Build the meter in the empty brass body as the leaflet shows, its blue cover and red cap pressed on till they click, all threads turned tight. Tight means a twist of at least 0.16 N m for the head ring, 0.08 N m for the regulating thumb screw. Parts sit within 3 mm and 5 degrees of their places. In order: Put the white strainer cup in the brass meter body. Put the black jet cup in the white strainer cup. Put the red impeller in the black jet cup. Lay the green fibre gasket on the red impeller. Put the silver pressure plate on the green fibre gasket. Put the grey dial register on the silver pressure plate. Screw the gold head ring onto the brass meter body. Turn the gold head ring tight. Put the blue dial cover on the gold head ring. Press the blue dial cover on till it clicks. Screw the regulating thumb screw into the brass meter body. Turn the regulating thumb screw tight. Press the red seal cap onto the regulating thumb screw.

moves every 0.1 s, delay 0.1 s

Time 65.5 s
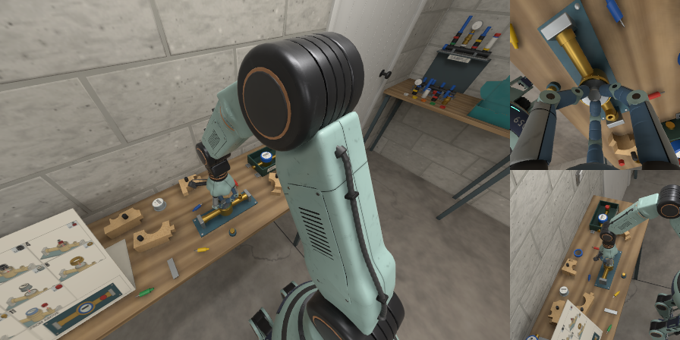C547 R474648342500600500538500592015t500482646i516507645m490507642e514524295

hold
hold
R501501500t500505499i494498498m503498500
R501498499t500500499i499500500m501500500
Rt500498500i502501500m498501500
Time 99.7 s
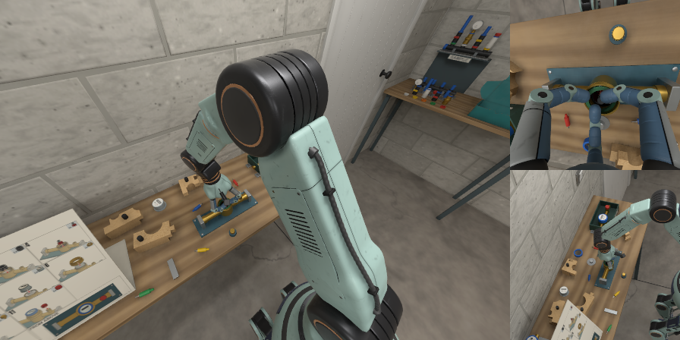C547 R476651341522598500402522499017t500483633i514509632m486508633e508529297

R499500500
hold
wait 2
R501500500
hold
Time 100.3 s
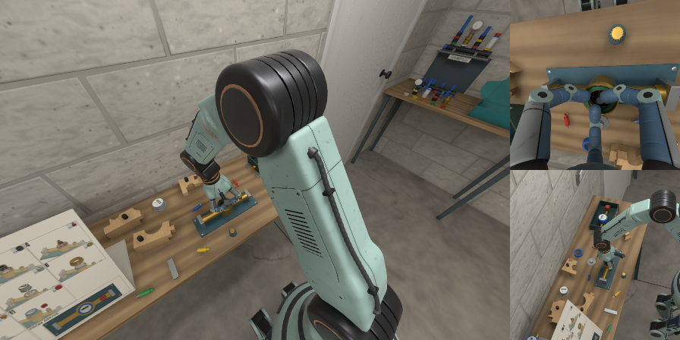C547 R476651341522598500402522499017t500483633i514509632m486508633e507529297

R501499501
hold
R500499500
R500499500
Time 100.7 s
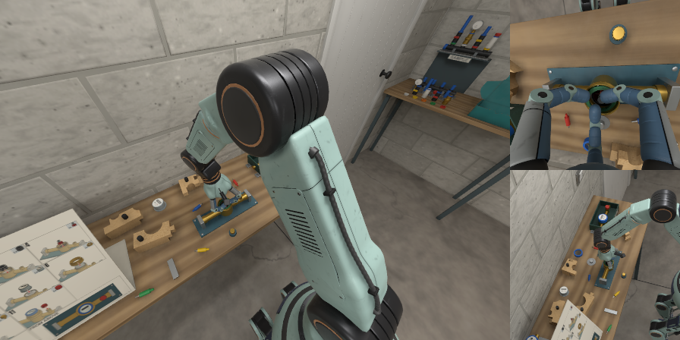C547 R477650342522598500402522499017t500483633i514509632m486508633e508529297

hold
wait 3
R499501500
R499502500
R499502500
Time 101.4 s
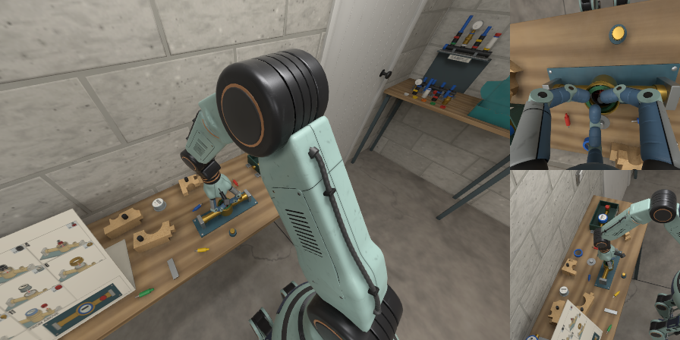C547 R476650342522598500402522499017t500483633i514509632m486508633e508529297

hold
R500501500
R500502500
hold
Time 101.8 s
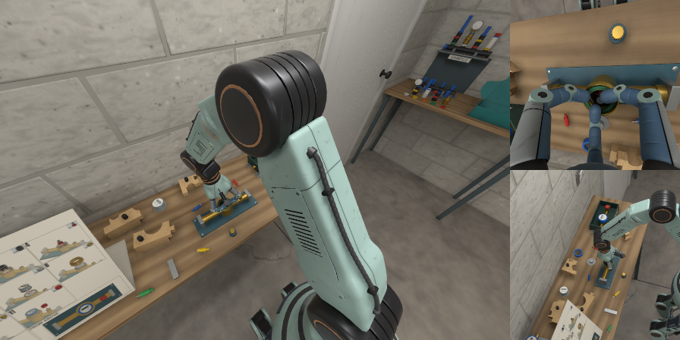C547 R476651342521598500402521499017t500483633i514509632m486508633e507529298

hold
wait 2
R500500500500500503500i500500501
R500500500500500506500
R500500500500500507500
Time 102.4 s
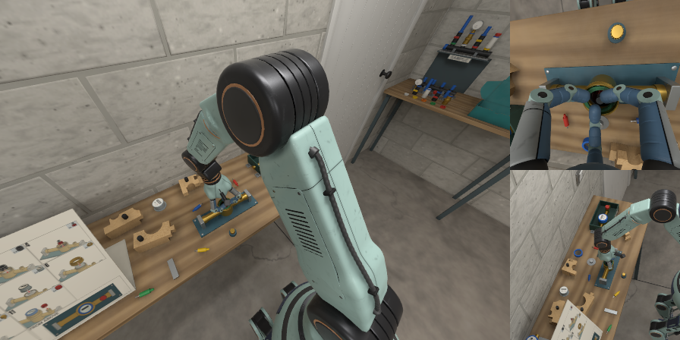C547 R476651342519598500402519499017t500483633i514509633m486508633e508529298

R501500500500500507500
R500500500500500506500
R500501500500500504500
hold
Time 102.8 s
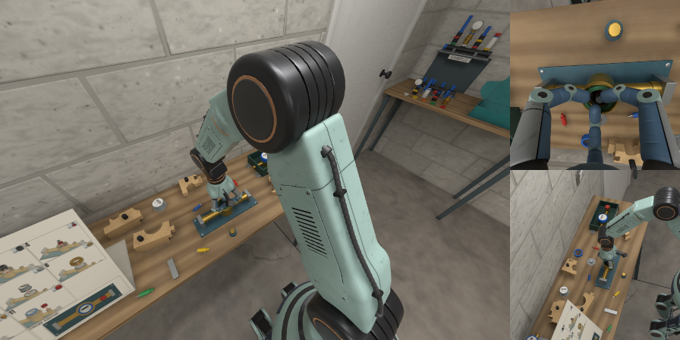C547 R476651342509600501400509499017t500483632i514509633m486508633e511527296

R499502500i500500499
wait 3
R499502500
R498502500
R498502500
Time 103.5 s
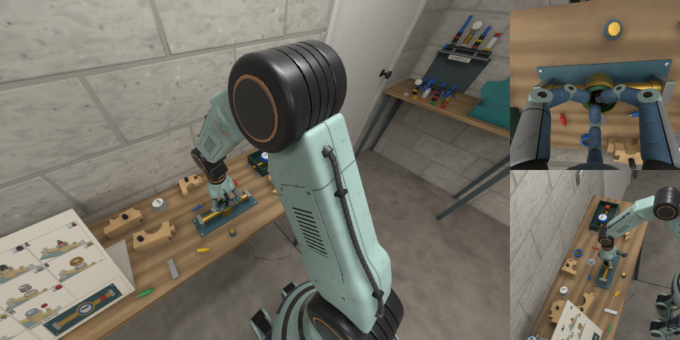C547 R475651342509600501400509499017t500483632i514508632m486508633e511527296

R498502500
R499503500
R500504500
R500504500t500499502
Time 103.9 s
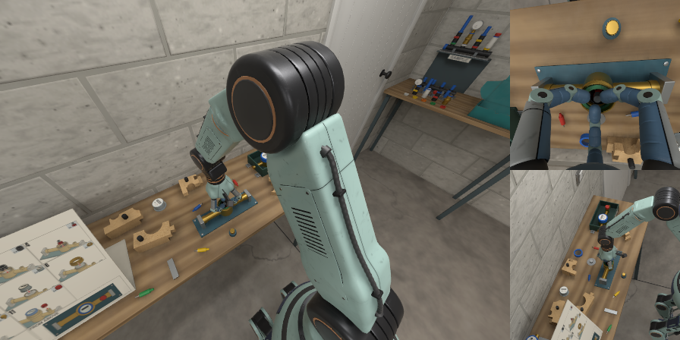C547 R475651342509600501400509499017t500484632i514508632m486508633e511527297

R500504500
Ri500500501
hold
hold
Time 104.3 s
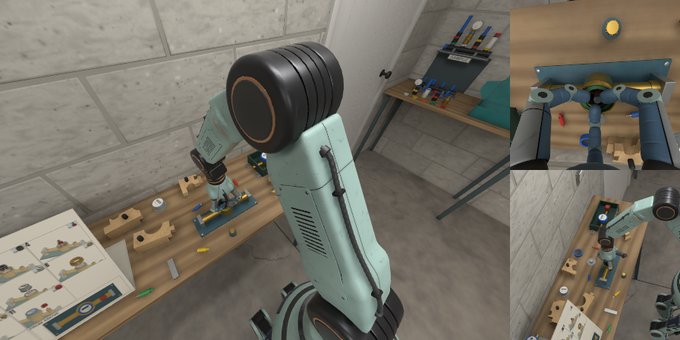C547 R475652342508600501400508499016t500484632i514508632m486508632e511527297

R500493500499500501500
R500483500i501500502
R501477500500500504500i501500500
R501478500501500507500t500500499
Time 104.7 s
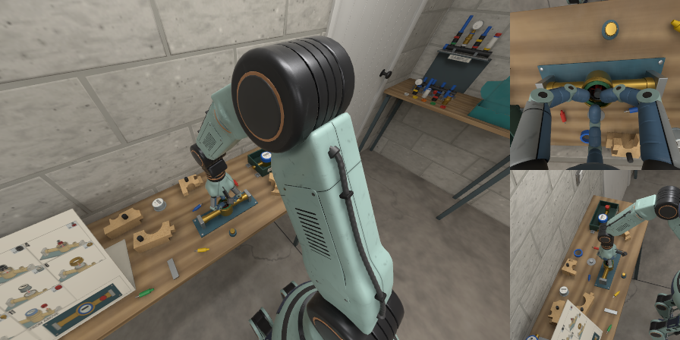C547 R475646341505600500400505499018t500483634i515508633m486508633e514524294

R501487500500500506500i500500499
R500496500
R499500501500500500500
hold
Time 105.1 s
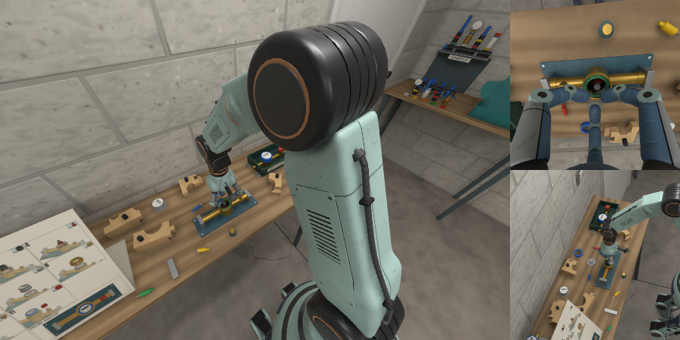C547 R475642341500600500400500499017t500483633i515508632m486508633e517522292

hold
hold
Rt500493506i507504506m493504506
Rt500477513i524514515m476514515
Rt500453516i540524516m459524516
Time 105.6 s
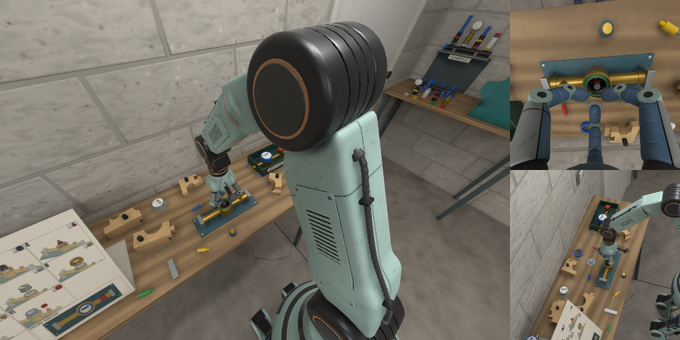C547 R475642342500600500400500499026t500479636i518510636m482510636e517522292

Rt500448508i547527508m453527508
Rt500462500i535520499m465520499
Rt500479496
Rt500491498
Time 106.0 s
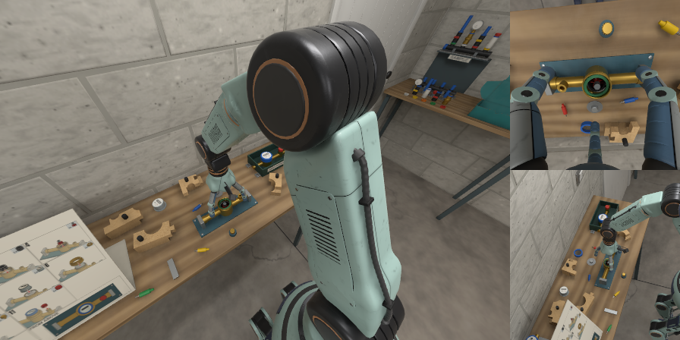C547 R475642342500600500400500499138t500424648i567538648m433538648e517522292

hold
Ri501501500
hold
R499499501t500506500i494497500m505497500
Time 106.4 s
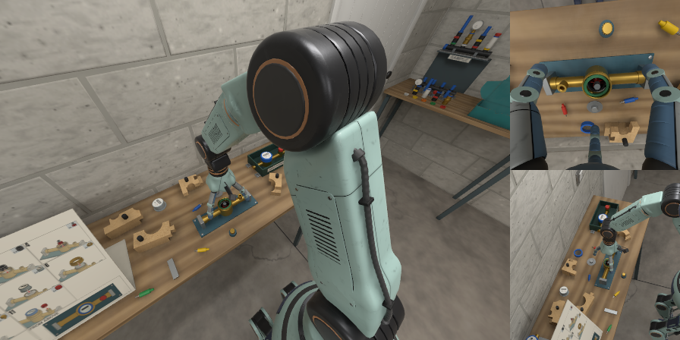C547 R475642342500600500400500499142t500418647i571541646m429541647e517522292

R495494509t500513500i489494500m510494500
R489492520500498500500i490494500m510494500
R480505536500497500500t500509500i491494500m509495500
R473520547500496500500t500506500i490494500m510495500
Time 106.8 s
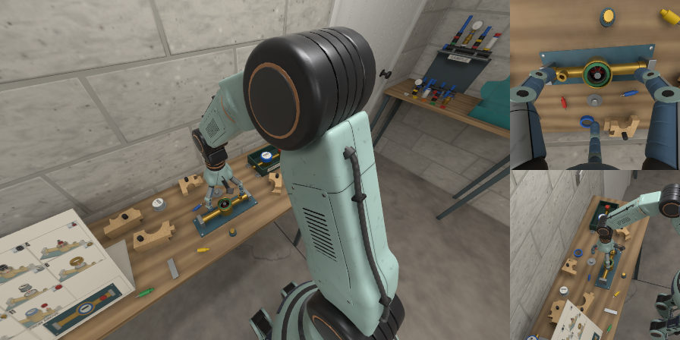C547 R470641350500600500400500496121t500431647i559534647m441534647e513526297

R475525543500496500500t500505500i490494500m510495500
R482521530500496500500t500505500i490495500m509495500
R491515516t500507500i490495500m509494500
R496511508t500508500i490494500m510494500
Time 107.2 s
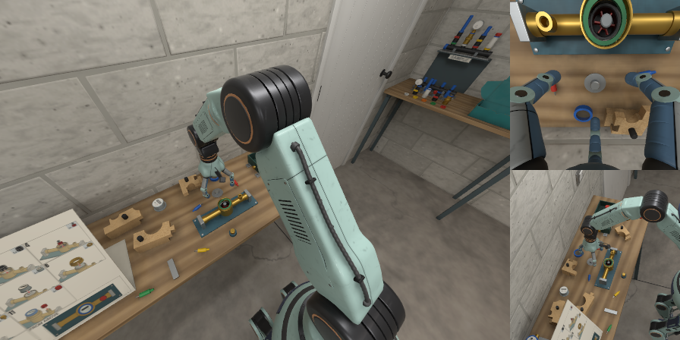C547 R462650363501600499400501491101t500437647i549528647m451529647e507536307

R498506503t500508500i490494500m510494500
Rt500508500i490494500m510494500
Rt500509500i490494500m510494500
Rt500509500i489494500m511494500
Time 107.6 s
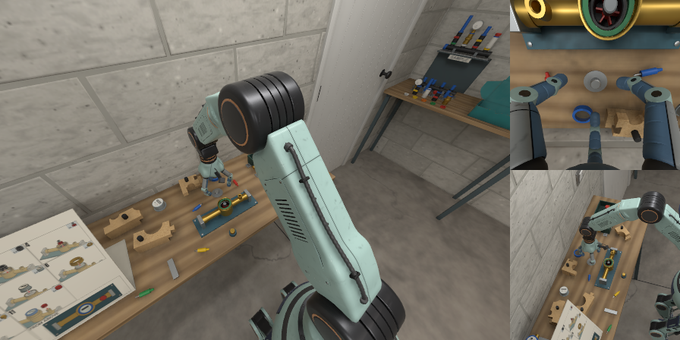C547 R461652365500600500400500491076t500447647i537521647m463522647e505539309

Rt500511500i489494500m511494500
Rt500512500i489494500m511494500
Rt500512500i489494500m511493500
Rt500513500i495497500m505497500
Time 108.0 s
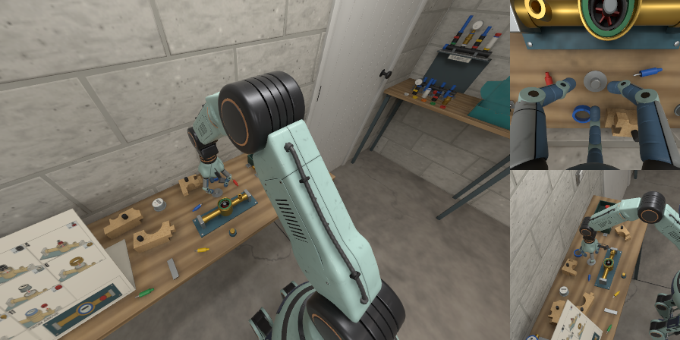C547 R461652365500600500400500491044t500463647i523513647m477514647e505538309

Rt500513499i496497499m505497499
Rt500507499
Rt500505498i490494496m511494496
Rt500499500i499500500m501499500
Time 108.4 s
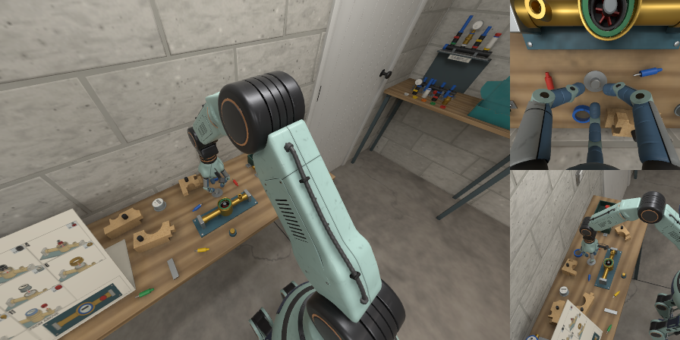C547 R461652365500600500400500491027t500475646i517510646m483510646e505538309

Rt500503501i501501501
hold
Rt500504501
R500501500t500508497i490494496m510495496
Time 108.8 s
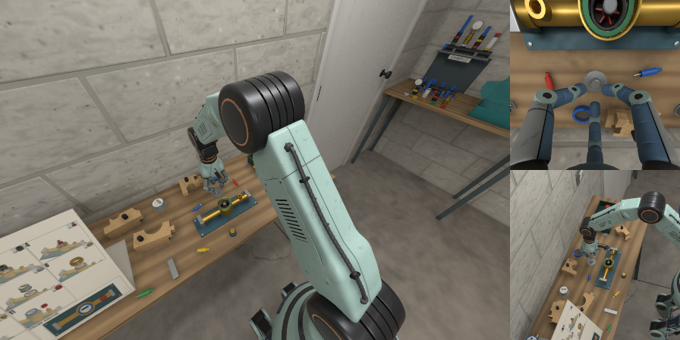C547 R461652365500600500400500491027t500477647i518510647m482510646e505538309

R500502500t500501500i501500500m500501500
R500503500i502501501
R500503500i505503502m495503502
R500504500t500499500
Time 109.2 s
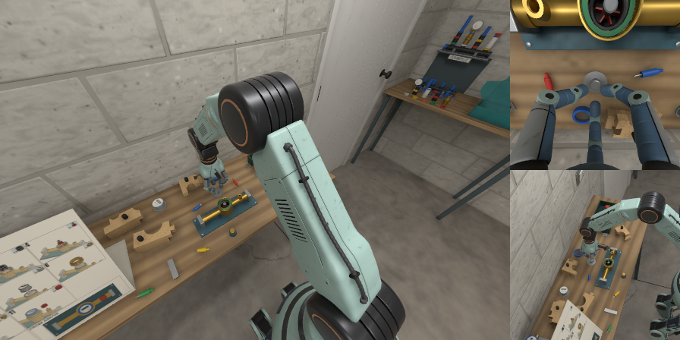C547 R461653365500600500400500491023t500479647i517510646m484510646e505539309

R499505500
R499506500
R500507500
R500507500
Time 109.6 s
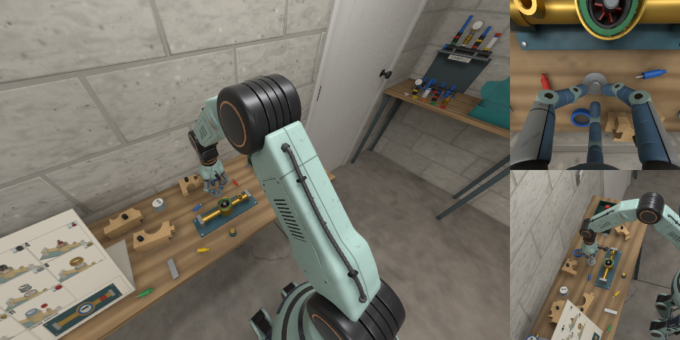C547 R461655365500600500400500491026t500479646i518510647m482511647e504540310

R500507500
R500507500
R500507500
R500506500
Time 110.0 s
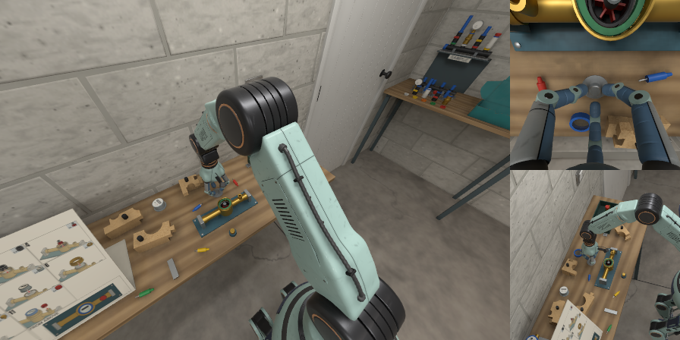C547 R461658365500600500400500491026t500479646i518510647m482511647e503541311

R500505500
R500505500
R500504500
R500503500
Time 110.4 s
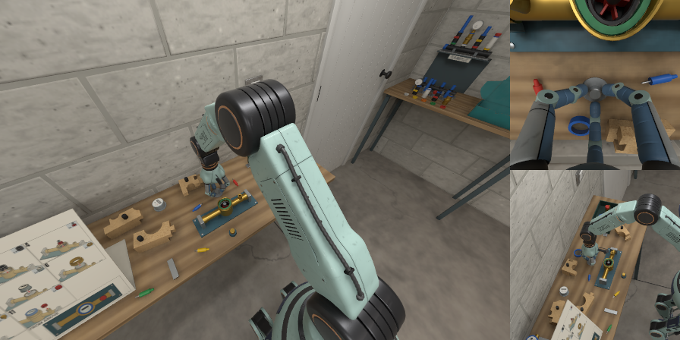C547 R461661365500600500400500491026t500479646i518510647m482511647e503542312

R500503500
R500503500
hold
R500501500
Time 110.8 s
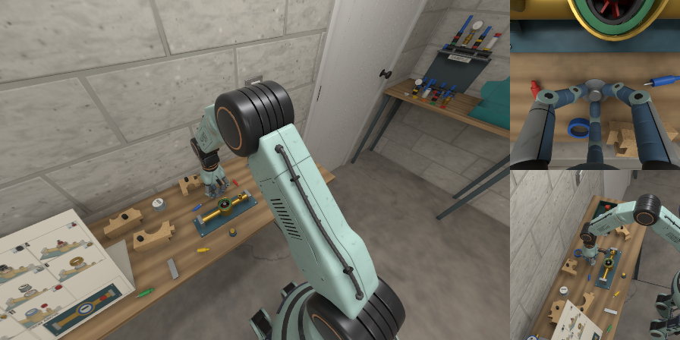C547 R461662365500600500400500491026t500479646i518510647m482511647e502543312

R500502500
R500502500
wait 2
R500500500t500505500i496498500m504497500
R500499500
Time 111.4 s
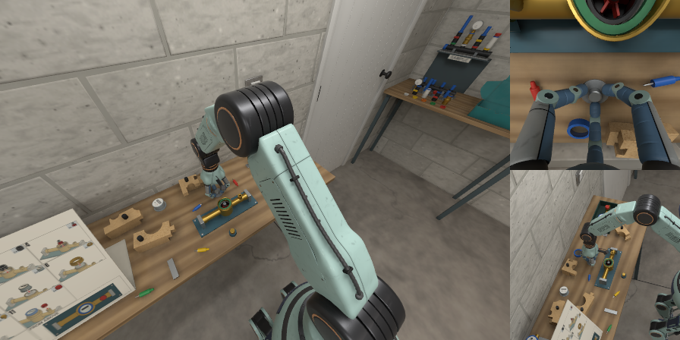C547 R461662365500600500400500491026t500479646i518510647m482511647e502543313

Rt500505500i496497500m504497500
R500499500t500505500i495497500
Rt500502499i498499499m503498499
Rt500505497i494496496m507496496
R500499500t500506497i492495495m510495495
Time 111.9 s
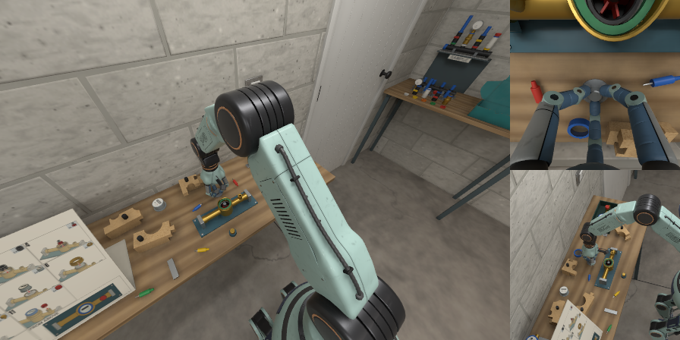C547 R461662364500600500400500491018t500484647i514509648m485509647e502543312

R500496500t500506497m509495495
R501486499500499500500m508495496
R502474496500498500500
R508462485500496500500i493496496
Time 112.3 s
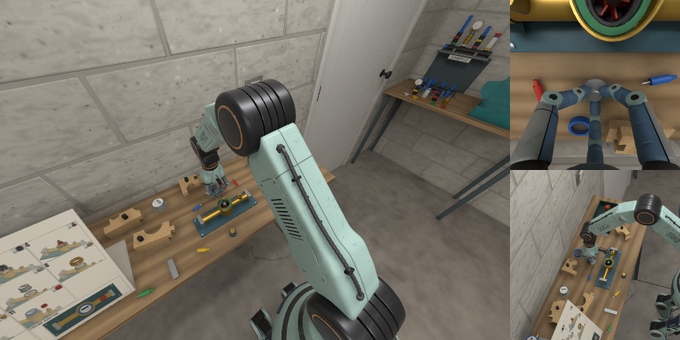C547 R461659364500600500400500491016t500484646i514508646m486508646e503542311

R515457473500495500500t500507497i492496496m508495496
R522468461500494500500i491495495m509494495
R525484455500493500500t500508496i490494495m511493494
R521496462499494499500
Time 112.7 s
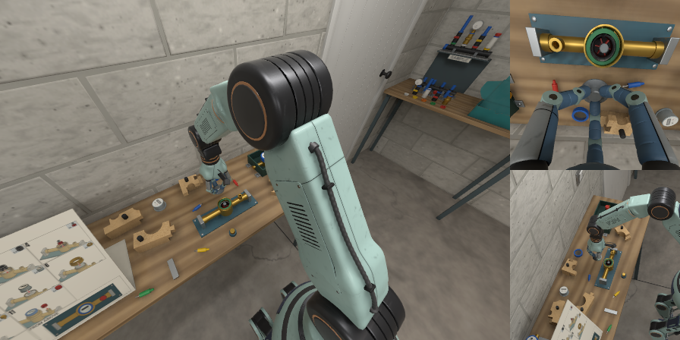C547 R467643354500600501401500483016t500484646i514508646m486508646e511528300

R514501474499495499500
R507505487
R502506496t500505498i493497497m507496497
R500505500
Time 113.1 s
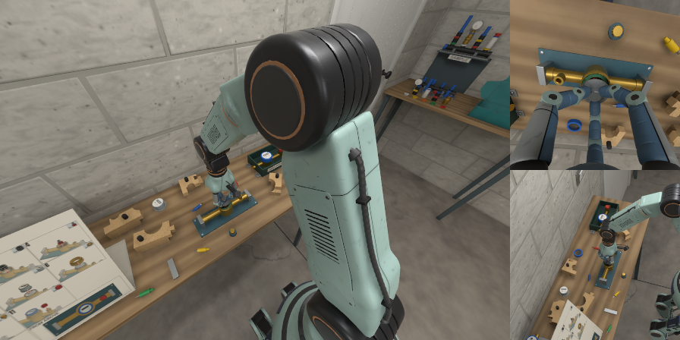C547 R474643342500600501403500477016t500484646i514508646m486508646e516523292

R500502500
Ri494496497m508495496
hold
hold
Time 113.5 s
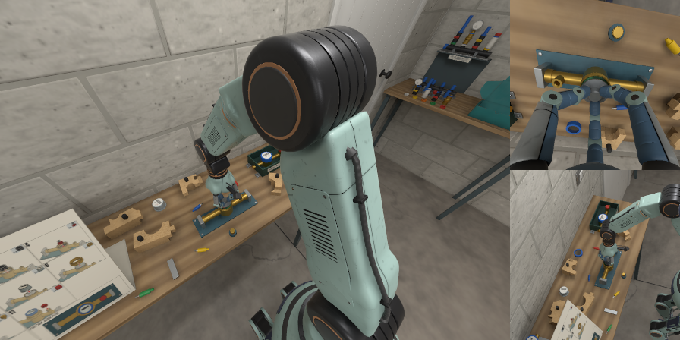C547 R474644341500600500403500477016t500484646i514508646m486508647e516523293

R500504500
R500508500
R500510500
R500510501
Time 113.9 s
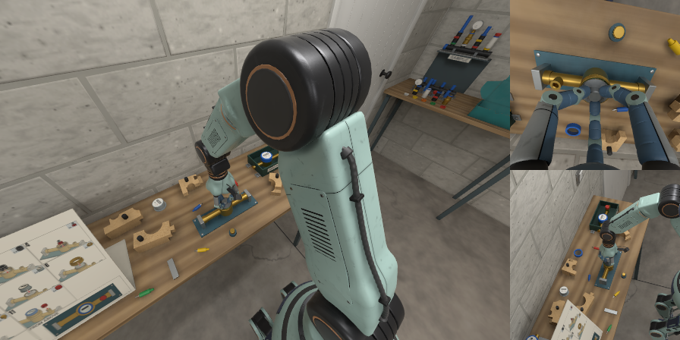C547 R474647341500600500403500477016t500484646i514508646m486508647e515524294

R500509500t500506498i492495497
R500508500t500506498i491494495m509494495
R500507500t500508497i490494495m509494495
Rm511494495
R500504500i490494495
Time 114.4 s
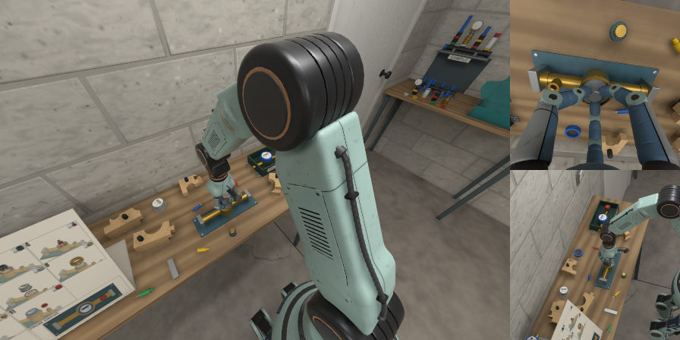C547 R474648342500600500403500477016t500484646i514508646m486508646e514525295

R500501500
hold
hold
R500499500t500506497i492495496m508495496
R500498500t500502499i497498499m503498499
